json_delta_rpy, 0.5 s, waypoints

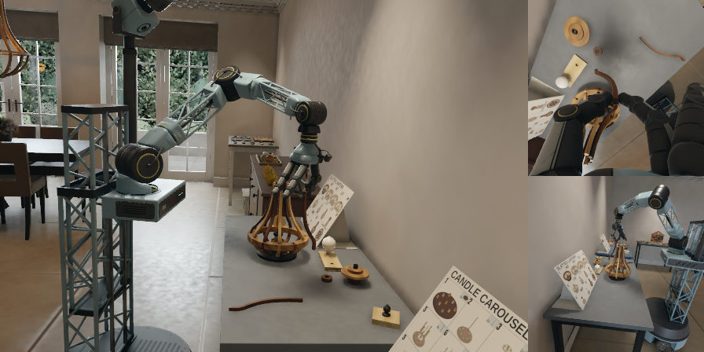R 679 -28 338, -1 1 -100, -71 -70 0, 6, tips 0 -17 176, 30 118 163, 0 13 178, -30 112 167. Base. Camera 655 -1475 674, -8 98 -20, 99 10 5

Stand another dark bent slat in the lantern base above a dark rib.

{"arm": {"position": {"x": -10.4, "y": 196.0, "z": 30.7}, "rotation": {"roll": 0.9, "pitch": 0.8, "yaw": -32.3}, "grip": 0.00, "thumb": {"thumb_x": 0.0, "thumb_y": 1.9, "thumb_z": -0.6}, "index": {"index_x": 0.0, "index_y": 0.2, "index_z": -0.1}, "middle": {"middle_x": 0.0, "middle_y": -2.4, "middle_z": -0.7}, "ring": {"ring_x": 0.0, "ring_y": 5.6, "ring_z": -4.9}}}
